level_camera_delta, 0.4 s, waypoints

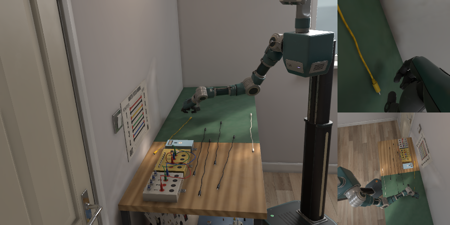R 81 807 2162, 14 82 56, -97 0 23, 10, tips 17 29 106, 18 65 108, 7 43 74, -10 40 66, -22 39 59. Base. Camera 851, -3 34 94, 100 8 0

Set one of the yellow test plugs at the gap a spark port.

R502545502500500501500t500500500i500501500m500500500l500500499 B500500500
